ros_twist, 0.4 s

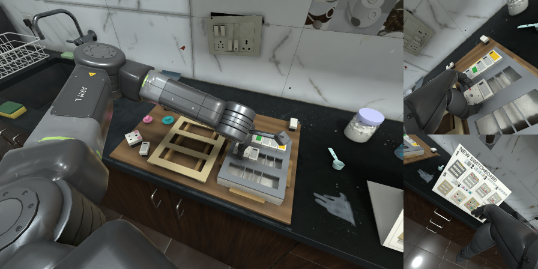R 307 -465 225, 0 0 -100, 97 24 0, 96, tips 15 -12 123, 21 106 124, 4 106 125, -13 107 122, -28 104 102. L 453 198 68, 0 0 -100, -97 -26 0, 42, tips 15 -19 124, 23 -75 125, 6 -75 125, -10 -43 56, -22 -41 51. Base. Head 38 44. Camera 69 49 540, 54 44 -72, 61 -79 -2

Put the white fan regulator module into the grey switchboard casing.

right_twist: {linear: {x: -0.003, y: -0.001, z: 0.001}, angular: {x: 0.00, y: 0.00, z: 0.00}}
right_gripper: {position: 0.096}
right_thumb: {thumb_x: 0.000, thumb_y: 0.000, thumb_z: 0.000}
right_index: {index_x: 0.000, index_y: 0.000, index_z: 0.000}
right_middle: {middle_x: 0.000, middle_y: 0.000, middle_z: 0.000}
right_ring: {ring_x: 0.000, ring_y: 0.000, ring_z: 0.000}
right_little: {little_x: 0.000, little_y: 0.000, little_z: 0.000}
left_twist: {linear: {x: -0.002, y: -0.001, z: -0.022}, angular: {x: 0.00, y: -0.02, z: 0.02}}
left_gripper: {position: 0.027}
left_thumb: {thumb_x: 0.000, thumb_y: 0.000, thumb_z: 0.000}
left_index: {index_x: 0.000, index_y: 0.000, index_z: 0.000}
left_middle: {middle_x: 0.000, middle_y: 0.000, middle_z: 0.000}
left_ring: {ring_x: 0.000, ring_y: 0.000, ring_z: 0.000}
left_little: {little_x: 0.000, little_y: 0.000, little_z: 0.000}
cmd_vel: {linear: {x: 0.000, y: 0.000}, angular: {z: 0.000}}
head: {pan: 0.00, tilt: 0.00}
